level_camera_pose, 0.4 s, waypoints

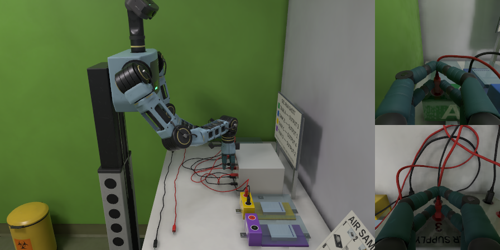R 177 665 1230, 2 100 0, 4 0 100, 0, tips 19 -2 129, 19 7 131, -19 12 131, -19 -10 131. L 248 665 1679, 100 1 -3, -3 2 -100, 0, tips 18 2 130, 19 -6 131, -19 -11 131, -19 10 131. Base. Camera 763, -1 34 94, 100 2 0
R544666558502600500504500600000t500500500i500500500m500500500r500500500 L562666670600501497497502400000t500500500i500500500m500500500r500500500 B500500500

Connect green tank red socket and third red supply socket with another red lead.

R545666558503600500504500600000t500529478i500456459m500455462r500544461 L561667669600504497497501400000t500469476i500545456m500545461r500456462
